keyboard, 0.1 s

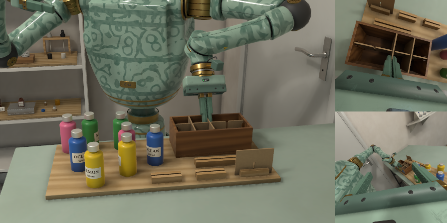R -290 144 1151, 95 18 -25, -28 19 -94, 110. L 110 441 1027, 8 86 -50, -99 0 -16, 2. Base. Camera 1370, 0 38 93, 100 -1 0

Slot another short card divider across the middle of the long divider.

L> d1 z14
